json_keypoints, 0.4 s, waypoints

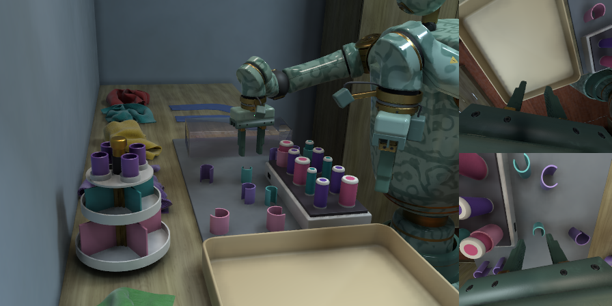R 524 -103 883, -1 1 -100, 99 14 0, 42. L 464 413 1022, 1 1 -100, -63 -77 -1, 37. Base. Camera 908 1020 1331, -26 -90 -36, -96 26 4
{"right": {"points": [524.4, -103.3, 1003.4, 492.9, -107.0, 883.5, 554.5, -98.4, 883.2]}, "left": {"points": [463.4, 412.5, 1141.7, 446.1, 391.0, 1021.5, 482.3, 435.2, 1021.9]}, "base": [0.0, 0.0, 0.000]}

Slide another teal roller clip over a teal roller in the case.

{"right": {"points": [530.8, -103.5, 987.9, 501.0, -111.9, 867.8, 560.9, -94.8, 867.9]}, "left": {"points": [463.4, 412.4, 1141.5, 446.0, 391.0, 1021.3, 482.2, 435.1, 1021.7]}, "base": [0.1, 0.2, 0.000]}
